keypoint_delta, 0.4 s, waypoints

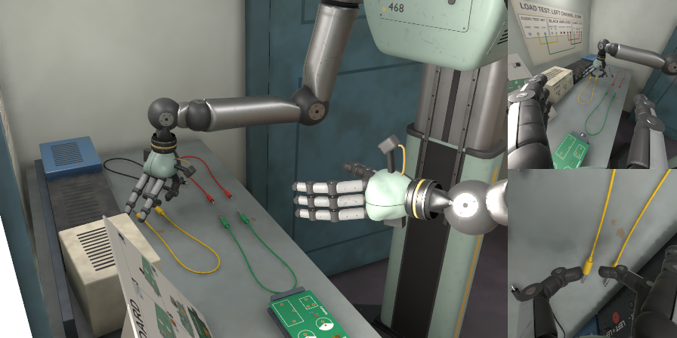R -226 652 1094, -9 99 -5, -51 -9 -86, 21, tips 0 -23 128, 23 102 130, 0 16 129, -23 102 130. L 126 409 752, -77 17 62, 63 0 78, 126, tips 0 76 145, 23 -74 147, 0 -74 147, -23 -74 147. Base. Camera 691, 0 45 89, 100 0 0

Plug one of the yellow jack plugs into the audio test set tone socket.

R490509497517499508512502501t500501501i500501499m500504502r500501499 L500500500500500500500500500 B500500500
